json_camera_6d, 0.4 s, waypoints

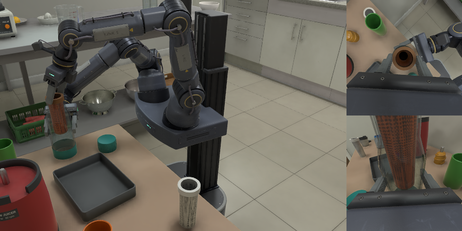R -387 52 1053, 23 64 -73, -97 11 -21, 79. L -386 -64 1002, -40 76 51, 22 -47 86, 56. Base. Camera 659, 1 -88 -48
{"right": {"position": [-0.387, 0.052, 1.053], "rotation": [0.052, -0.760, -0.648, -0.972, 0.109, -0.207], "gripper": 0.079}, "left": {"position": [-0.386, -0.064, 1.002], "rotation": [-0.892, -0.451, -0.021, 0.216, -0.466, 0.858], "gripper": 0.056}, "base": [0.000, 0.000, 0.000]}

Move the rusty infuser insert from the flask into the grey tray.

{"right": {"position": [-0.387, 0.052, 1.053], "rotation": [0.053, -0.761, -0.646, -0.972, 0.109, -0.207], "gripper": 0.069}, "left": {"position": [-0.385, -0.088, 0.990], "rotation": [-0.892, -0.451, -0.021, 0.216, -0.467, 0.858], "gripper": 0.050}, "base": [0.000, 0.000, 0.000]}
